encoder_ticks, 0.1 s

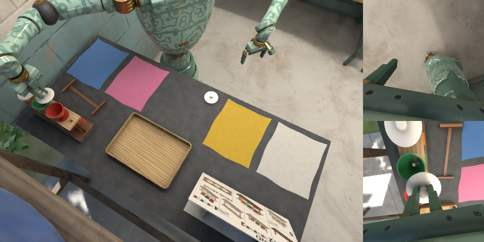R joints 82 97 -66 73 -134 124 -113, 300 -695 278, 1 1 -100, -71 70 1, 19. L joints 40 73 -54 127 98 -101 81, 342 332 85, 0 0 -100, 0 -100 0, 110. Torso joints 343. Base. Camera 935 -290 1035, -37 12 -92, 35 93 -2
2981,3155,1302,2875,525,3464,764,19,2500,2879,1439,3489,3166,902,2970,110,343,0,0,2048

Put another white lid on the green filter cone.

2964,3140,1295,2775,541,3415,712,16,2500,2879,1439,3489,3166,902,2970,110,343,0,0,2048
